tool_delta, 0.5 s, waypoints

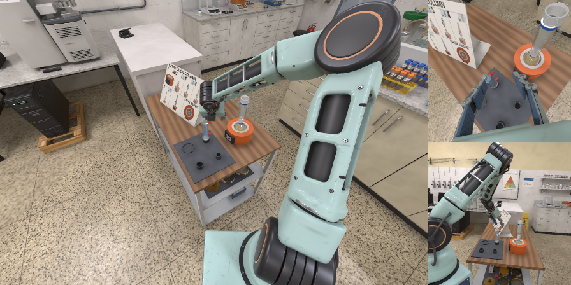R -1 520 608, 5 82 57, 100 0 -8, 68. Camera 766, 0 76 65, 100 0 0

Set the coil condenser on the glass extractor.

R450451553505500494503
